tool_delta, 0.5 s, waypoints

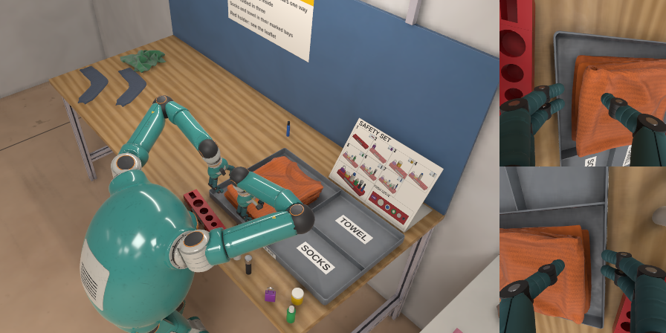R 6 1359 1222, 21 96 18, -75 27 -60, 49, tips 0 -33 146, 12 33 147, -12 32 147. L -109 1356 1372, 23 96 19, 74 -29 60, 49, tips 0 34 146, 12 -33 147, -12 -32 147. Base. Camera 1488, -1 68 74, 100 1 0

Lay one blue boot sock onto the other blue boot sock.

R498462449483500500501t500500500i500500500m500500500 L500538450518500500501t500500500i500500500m500500500 B500500500
